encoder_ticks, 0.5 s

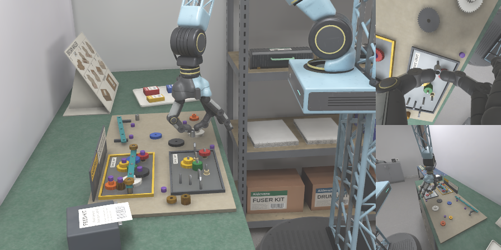R joints 14 35 46 129 -45 35 -138, 503 202 95, -2 -1 -100, -92 -40 2, 7, tips 0 -18 158, 30 109 168, 0 13 161, -30 110 168. Torso joints 522. Base. Camera 406 1512 639, 8 -92 -37, -100 -7 -3
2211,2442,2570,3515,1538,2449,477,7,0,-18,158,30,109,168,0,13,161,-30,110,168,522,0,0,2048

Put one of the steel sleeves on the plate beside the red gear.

2201,2445,2572,3519,1534,2443,482,0,0,-15,157,30,109,168,0,9,159,-30,110,168,522,0,0,2048
